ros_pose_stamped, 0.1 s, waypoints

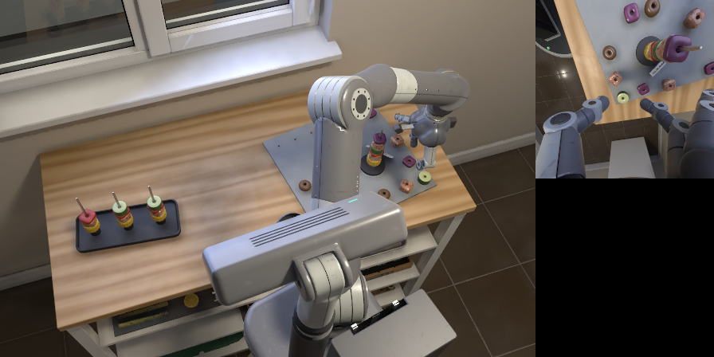R 355 -495 1007, 5 -1 -100, 92 -38 5, 52, tips 0 -39 176, 30 123 159, 0 37 178, -30 121 161. Base. Camera -228 314 2266, 48 -26 -84, -48 -88 0
pose: {position: {x: 0.3545, y: -0.4949, z: 1.0067}, orientation: {x: 0.831, y: 0.556, z: 0.017, w: 0.016}}
gripper: {position: 0.0521}
thumb: {thumb_x: 0.0000, thumb_y: -0.0385, thumb_z: 0.1759}
index: {index_x: 0.0303, index_y: 0.1227, index_z: 0.1588}
middle: {middle_x: 0.0000, middle_y: 0.0369, middle_z: 0.1784}
ring: {ring_x: -0.0303, ring_y: 0.1208, ring_z: 0.1605}
base: {forward: 0.0000, left: 0.0000, turn_left: 0.000}

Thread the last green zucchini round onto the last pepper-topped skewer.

pose: {position: {x: 0.3409, y: -0.5413, z: 0.9528}, orientation: {x: 0.853, y: 0.522, z: 0.016, w: 0.023}}
gripper: {position: 0.0525}
thumb: {thumb_x: 0.0000, thumb_y: -0.0383, thumb_z: 0.1759}
index: {index_x: 0.0303, index_y: 0.1249, index_z: 0.1568}
middle: {middle_x: 0.0000, middle_y: 0.0370, middle_z: 0.1783}
ring: {ring_x: -0.0303, ring_y: 0.1253, ring_z: 0.1561}
base: {forward: 0.0001, left: 0.0001, turn_left: -0.001}
